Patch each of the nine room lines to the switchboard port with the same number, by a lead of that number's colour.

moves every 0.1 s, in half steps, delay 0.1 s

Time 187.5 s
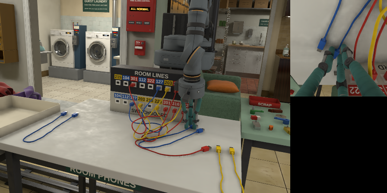C515 R549596495509598516407514466020e550469507

hold
hold
hold
hold
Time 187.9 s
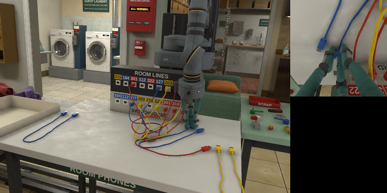C515 R549596495509598516407514465019e550469507

R500476500
R500448500
R502428500500496500500e514450536
R502418502502494500500
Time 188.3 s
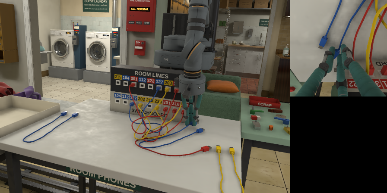C515 R549591495509598515407514465019e550465509

R502424500502492498500
R500436500502492498500
R498444500500492498500
R500444500500490498500
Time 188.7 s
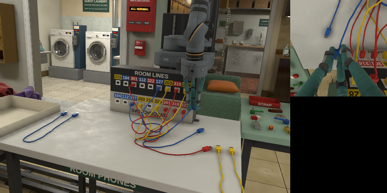C515 R550574495508598516409514460019e553454517

R500442502500490498500
R493442503500490498500
R475442509500488498500
R456442515500484498500
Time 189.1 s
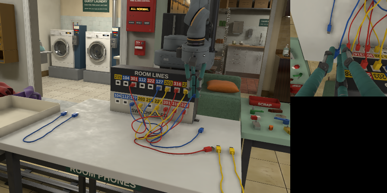C515 R548560496508598516413515452019e554445526

R429456523500480498500
R407476530501478496500
R398492532501478496500
R398498532500478498500
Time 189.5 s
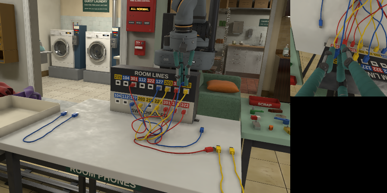C515 R531551501508598517422517440019e543441530

R400500533500476500500
R398500534498476500500
R398500534498478498500
R398500532500480498500
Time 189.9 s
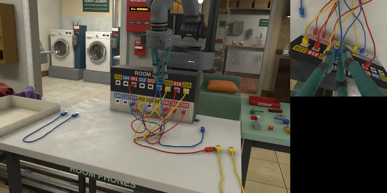C515 R512551508507598517433517428019e534441531

R398500532500482498500
R400502533500482500500
R403514531498484500500
R411528531498488500500
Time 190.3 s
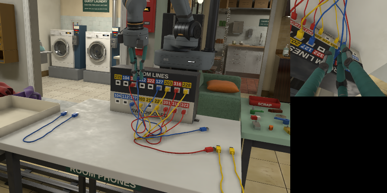C515 R489551515507598518444519419019e519442533

R434542522500492500500
R461552510
R485556503
R496556501
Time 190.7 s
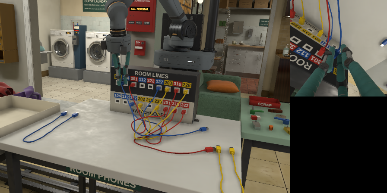C515 R474560521507598518450519416019e505448532

R500556502
R500556502e488532489
R500556502
R501554504500500502500
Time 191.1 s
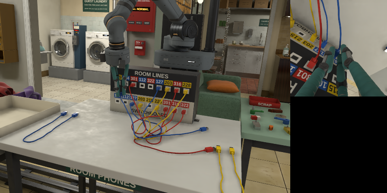C515 R474573521507598518450519416019e500455528

R503544507
R504532509
R503516507
hold
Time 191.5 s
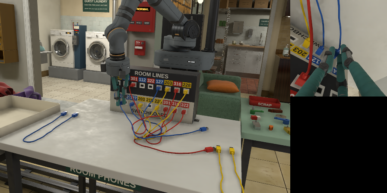C515 R474583523506598518450519416019e497461527

hold
R500500500
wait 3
R502502502
R503504507500496500500
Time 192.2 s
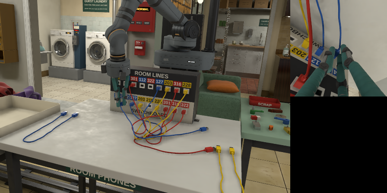C515 R475584523506598518450519416019e497461527

R502502511
R504500511
R504500509
R504500509
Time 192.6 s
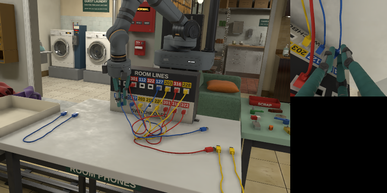C515 R475584525506598518451518415019e497461527

R504500509500498498500
R504500509500496498500
R506500512500498500500
R506500512500498500500
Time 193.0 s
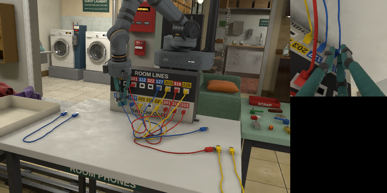C515 R476584526506598518453518414018e497460528

R506500512
R507500514
R507500516
R508500518
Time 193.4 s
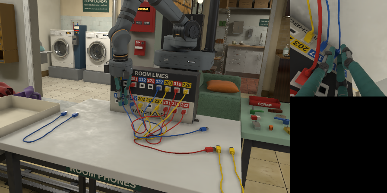C515 R476584528505598517454517413018e498459530

R508500518
R510500521
R511502523
R511502525
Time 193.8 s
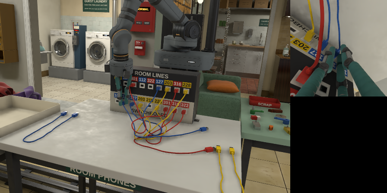C515 R476584528504599516453516413018e498459531

R512502527
R514502530
R515500534
R516500537
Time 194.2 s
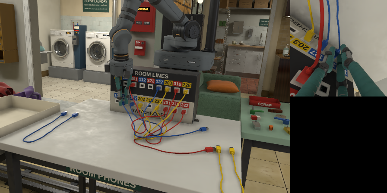C515 R476584528504599516453516413018e498459531

R503498507500500500500
R503500507502500498500
hold
hold
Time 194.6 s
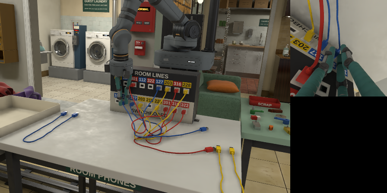C515 R476584529504599516453516413018e498459530

hold
hold
R502502500505500497500
R501502494
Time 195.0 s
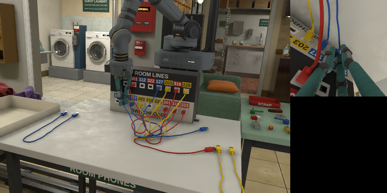C515 R476584528505599516453517413018e498459530

R499500494
hold
hold
hold
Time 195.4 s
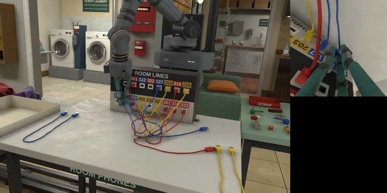C515 R476584528506598519454519413018e497460529

R500500500500500500500
hold
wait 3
R500500498500500500510
R500500498500500500506
